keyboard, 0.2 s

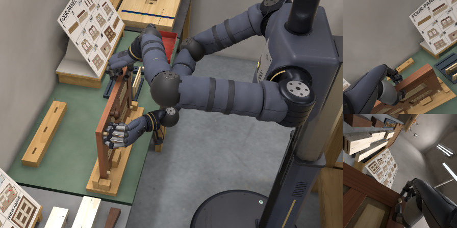R -159 1041 940, -99 -1 11, -11 -10 -99, 13, tips 18 28 107, 17 66 107, 7 44 74, -10 40 66, -22 39 59. L -121 1022 1191, 0 100 0, 98 0 -18, 14, tips 15 -34 124, 23 -63 125, 5 -63 125, -10 -43 56, -22 -42 51. Camera 2125, 4 71 71, 100 -5 0

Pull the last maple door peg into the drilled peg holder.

R> a3 x1 L> x14
